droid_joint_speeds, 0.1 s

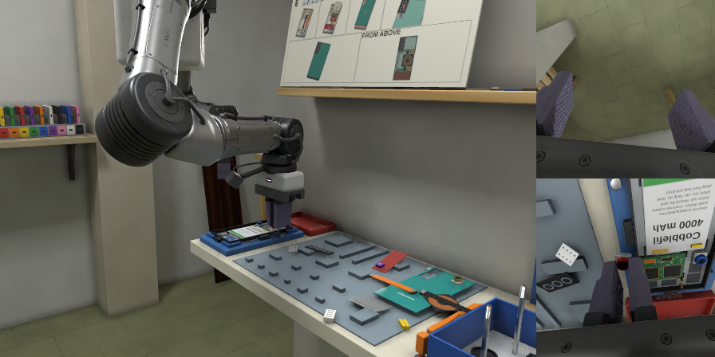R joints -10 52 -34 129 33 -86 18, 244 -280 48, 0 0 -100, -53 85 0, 10. L joints -19 52 -45 139 17 -87 62, 140 235 49, 0 0 -100, 0 100 0, 94. Torso joints 459. Base. Camera 122 -1128 314, 11 97 -21, 99 -11 1

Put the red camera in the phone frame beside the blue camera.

[0.27, -0.42, -0.47, 0.05, -0.34, -0.37, -0.21, 0.92, 0.00, -0.01, 0.00, 0.00, 0.00, 0.00, 0.00, 0.00, 0.000, 0.000, 0.000, 0.00]
